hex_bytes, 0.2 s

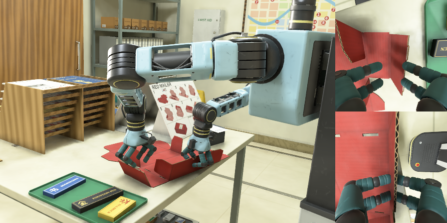R 129 496 1173, -8 99 7, 70 11 -70, 0, tips 19 -5 107, 19 7 107, -19 7 107, -19 -6 107. L -85 454 1073, 4 100 5, -71 7 -70, 34, tips 19 27 112, 19 -23 110, -19 -23 110, -19 27 112. Base. Camera 516, 1 23 97, 100 -5 0

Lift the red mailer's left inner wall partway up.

8077FE801800800800FF18008008008008008008008008008008008007F989580485A80B7FCB5D80081380680080E7F780080E7F7800813806800800800
